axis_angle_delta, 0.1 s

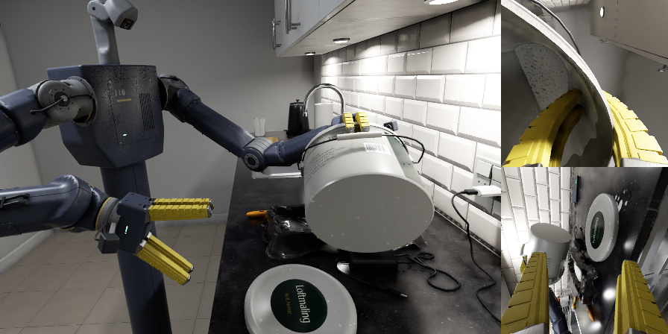R 561 -346 126, 84 39 -38, -34 -16 -93, 110. L 794 -86 280, 24 -96 12, -5 11 99, 2. Camera 877 -761 409, -43 86 -27, 90 43 -6

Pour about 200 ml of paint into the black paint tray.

right position: -0.1 0.0 0.0
left position: -0.1 0.0 0.3; rotation: -0.96 -0.28 -0.01 1.2; gripper: 0.0
